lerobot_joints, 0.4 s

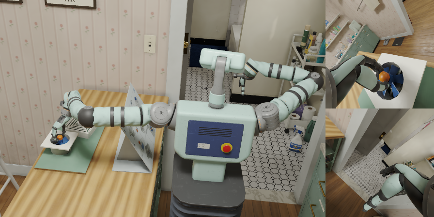R joints 101 77 -73 129 -133 95 -131, 444 -175 272, 0 0 -100, 100 0 0, 81, tips 13 -10 103, 18 89 104, 3 90 105. L joints -42 84 32 82 108 -125 172, 136 735 92, 0 0 -100, 88 -47 0, 30, tips 12 -18 104, 20 -60 105, 5 -61 105. Torso joints 272. Base. Camera -1337 172 1207, 85 3 -52, 7 -100 5
{"right_j1.pos": 100.9, "right_j2.pos": 76.9, "right_j3.pos": -73.0, "right_j4.pos": 128.7, "right_j5.pos": -133.1, "right_j6.pos": 94.9, "right_j7.pos": -130.8, "right_grip.pos": 100, "right_thumb_x.pos": 12.6, "right_thumb_y.pos": -10.4, "right_thumb_z.pos": 103.3, "right_index_x.pos": 17.8, "right_index_y.pos": 89.0, "right_index_z.pos": 104.3, "right_middle_x.pos": 3.4, "right_middle_y.pos": 89.6, "right_middle_z.pos": 105.3, "left_j1.pos": -41.8, "left_j2.pos": 83.7, "left_j3.pos": 31.6, "left_j4.pos": 81.6, "left_j5.pos": 107.7, "left_j6.pos": -125.2, "left_j7.pos": 172.2, "left_grip.pos": 38, "left_thumb_x.pos": 12.3, "left_thumb_y.pos": -17.8, "left_thumb_z.pos": 104.4, "left_index_x.pos": 19.9, "left_index_y.pos": -60.5, "left_index_z.pos": 104.8, "left_middle_x.pos": 5.1, "left_middle_y.pos": -61.0, "left_middle_z.pos": 105.1, "t1.pos": 272.3, "forward.pos": 0.0, "left.pos": 0.0, "turn_left.pos": 0.0}

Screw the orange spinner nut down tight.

{"right_j1.pos": 100.9, "right_j2.pos": 76.9, "right_j3.pos": -73.0, "right_j4.pos": 128.7, "right_j5.pos": -133.1, "right_j6.pos": 94.8, "right_j7.pos": -130.8, "right_grip.pos": 100, "right_thumb_x.pos": 12.6, "right_thumb_y.pos": -10.3, "right_thumb_z.pos": 103.3, "right_index_x.pos": 17.8, "right_index_y.pos": 89.0, "right_index_z.pos": 104.3, "right_middle_x.pos": 3.4, "right_middle_y.pos": 89.6, "right_middle_z.pos": 105.3, "left_j1.pos": -41.8, "left_j2.pos": 83.4, "left_j3.pos": 31.9, "left_j4.pos": 82.0, "left_j5.pos": 107.0, "left_j6.pos": -125.1, "left_j7.pos": 171.3, "left_grip.pos": 27, "left_thumb_x.pos": 12.3, "left_thumb_y.pos": -22.8, "left_thumb_z.pos": 104.4, "left_index_x.pos": 19.9, "left_index_y.pos": -57.5, "left_index_z.pos": 104.8, "left_middle_x.pos": 5.1, "left_middle_y.pos": -56.0, "left_middle_z.pos": 105.1, "t1.pos": 272.3, "forward.pos": 0.0, "left.pos": 0.0, "turn_left.pos": 0.0}
